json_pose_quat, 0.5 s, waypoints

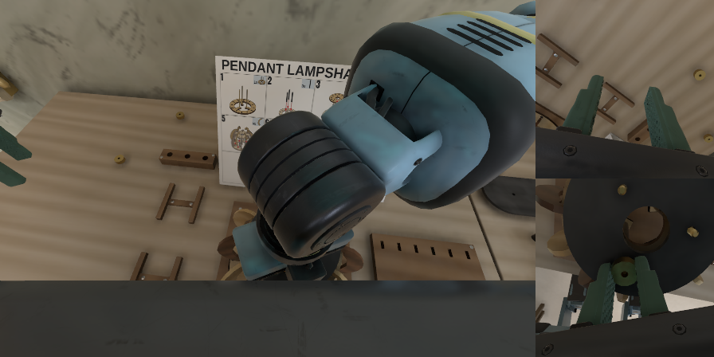R 258 -24 194, 0 0 -100, 34 -94 0, 22. L 388 382 246, -1 0 -100, 94 35 -1, 42. Base. Head 0 57. Camera 177 0 533, 54 0 -84, 0 -100 0
{"right": {"position": [0.258, -0.024, 0.194], "rotation": [0.001, -0.985, -0.170, -0.001], "gripper": 0.022}, "left": {"position": [0.388, 0.382, 0.246], "rotation": [0.004, -0.570, -0.822, 0.004], "gripper": 0.042}, "base": [0.000, 0.000, 0.000], "head": [-0.001, 0.995]}

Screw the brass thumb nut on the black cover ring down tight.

{"right": {"position": [0.259, -0.024, 0.195], "rotation": [0.000, -0.955, 0.297, 0.003], "gripper": 0.037}, "left": {"position": [0.389, 0.382, 0.246]}, "base": [-0.001, 0.000, 0.000]}
